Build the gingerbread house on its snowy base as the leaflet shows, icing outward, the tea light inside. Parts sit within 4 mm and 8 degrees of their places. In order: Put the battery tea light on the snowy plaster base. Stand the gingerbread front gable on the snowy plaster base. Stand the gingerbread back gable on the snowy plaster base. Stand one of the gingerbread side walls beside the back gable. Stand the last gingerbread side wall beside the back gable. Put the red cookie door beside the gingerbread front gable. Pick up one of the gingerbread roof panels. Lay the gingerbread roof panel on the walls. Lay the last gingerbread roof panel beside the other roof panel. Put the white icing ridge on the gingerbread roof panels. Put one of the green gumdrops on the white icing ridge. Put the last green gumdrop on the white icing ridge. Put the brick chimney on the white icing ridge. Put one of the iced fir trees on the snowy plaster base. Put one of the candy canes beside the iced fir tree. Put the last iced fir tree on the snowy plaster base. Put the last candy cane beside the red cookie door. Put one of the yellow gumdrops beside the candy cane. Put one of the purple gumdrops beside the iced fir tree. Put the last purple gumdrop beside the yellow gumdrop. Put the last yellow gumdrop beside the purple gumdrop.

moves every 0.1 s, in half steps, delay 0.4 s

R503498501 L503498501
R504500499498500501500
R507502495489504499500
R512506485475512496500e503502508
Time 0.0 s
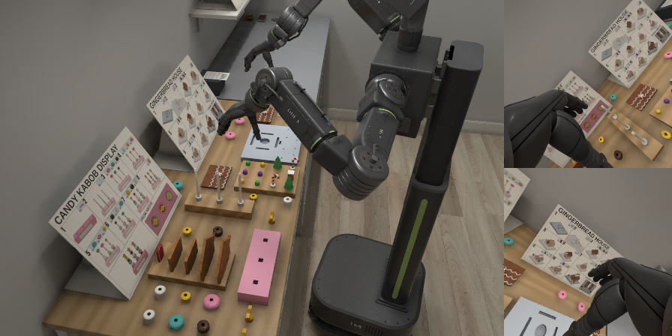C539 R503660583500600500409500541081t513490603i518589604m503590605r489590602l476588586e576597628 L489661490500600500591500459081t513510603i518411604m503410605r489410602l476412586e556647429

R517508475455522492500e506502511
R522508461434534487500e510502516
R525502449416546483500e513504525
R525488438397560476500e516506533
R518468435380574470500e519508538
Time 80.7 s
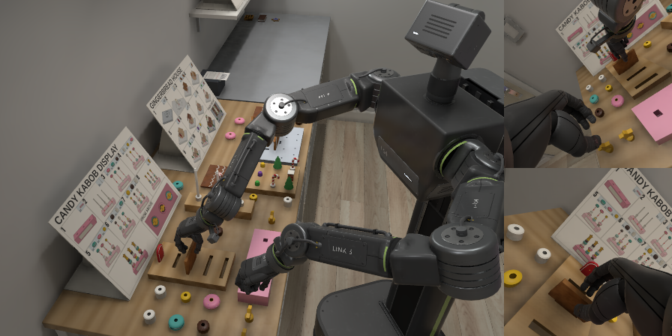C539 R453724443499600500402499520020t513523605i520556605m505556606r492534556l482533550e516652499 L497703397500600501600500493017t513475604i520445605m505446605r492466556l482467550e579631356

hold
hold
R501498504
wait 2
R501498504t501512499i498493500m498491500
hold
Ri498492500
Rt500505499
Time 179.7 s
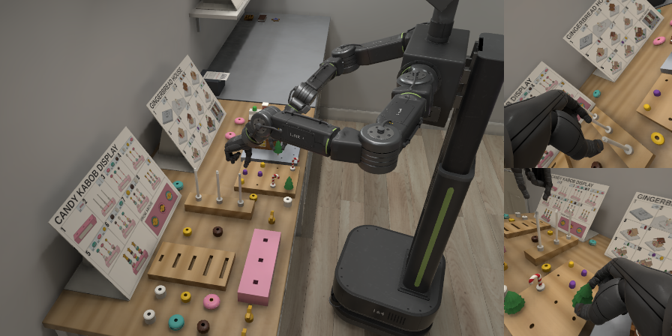C539 R519714553502588453400500497009t513524604i513555605m505537554r492533549l482533545e587672635 L486693500500600500589500455018t513482605i513439605m505464562r492466556l482467550e570645450

R534454643500514500500r500501499l500501499e568470606
R536482648500516500500e581488601
R536516648499516498500e588504590
R536548642499516498500e593518578
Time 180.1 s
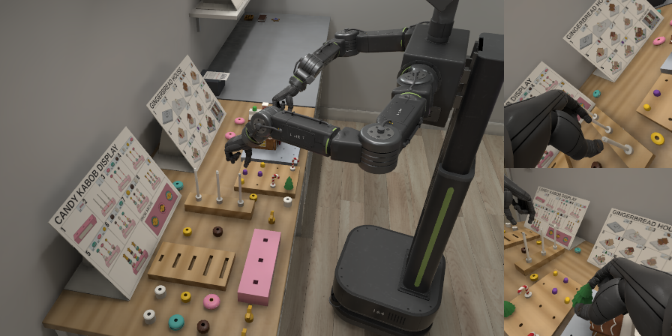C539 R522695569498588453400500503009t513524604i513555605m505538553r492534548l482534544e590662648 L486693500500600500589500455018t513482605i513439605m505464562r492466556l482467550e570645450

R533580626499514498500e587530561
R528606607502512499500
R522624581502508499500
R514630554502506499500
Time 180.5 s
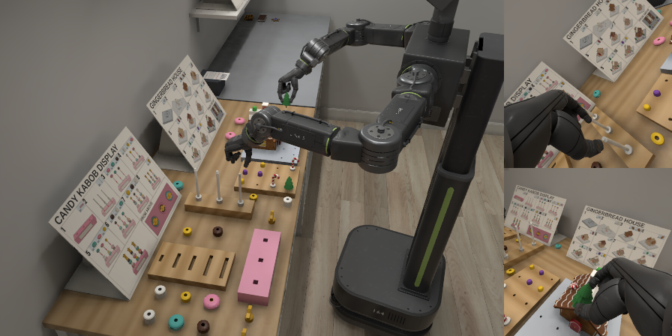C539 R528692593494588453401500512009t513524604i513555605m505538553r492535547l482535543e603659666 L486693500500600500589500455018t513482605i513439605m505464562r492466556l482467550e570645450

R511620532
R507596514500504500500
R505564507
R503532501
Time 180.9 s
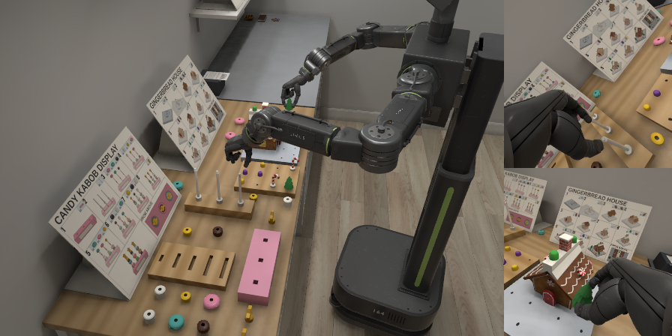C539 R532710611491588454402500519009t513524604i513555605m505538553r492535547l482535543e617665675 L486693500500600500589500455018t513482605i513439605m505464562r492466556l482467550e570645450

R503512501
hold
hold
hold
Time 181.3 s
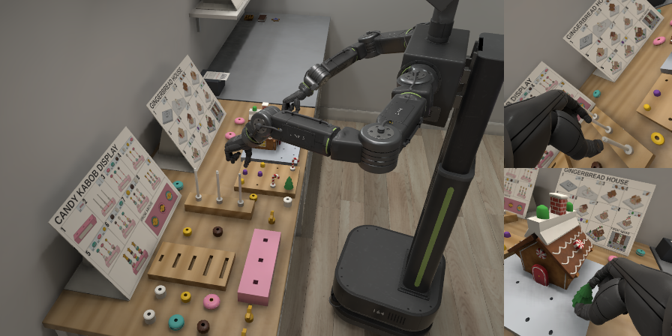C539 R533726614491588454402500521009t513524604i513555605m505538553r492535547l482535543e621674673 L486693500500600500589500455018t513482605i513439605m505464562r492466556l482467550e570645450

hold
hold
hold
R500498500
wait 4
R503504501501500502500
